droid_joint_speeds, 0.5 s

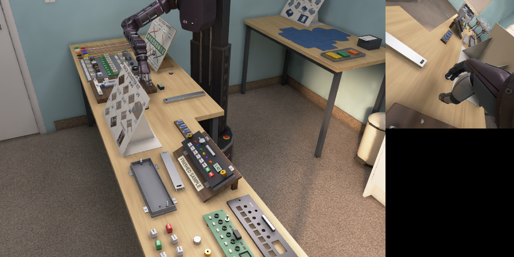R joints 60 33 -80 97 58 -49 11, 499 -8 869, 0 -1 -100, 59 81 -1, 41, tips 12 13 104, 20 66 105, 5 66 105, -8 34 55, -18 32 50. Torso joints 704. Base. Camera 1732 1240 1707, -66 -50 -55, -60 80 0

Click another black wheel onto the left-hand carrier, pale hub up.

[-0.05, -0.52, 0.06, -0.52, -0.58, -0.22, 0.81, 0.49, 0.000, 0.000, 0.000, 0.000, 0.000, 0.000, 0.000, 0.000, 0.000, 0.000, 0.000, 0.000, 0.000, 0.000, 0.000, 0.001, 0.000, 0.000, 0.000]
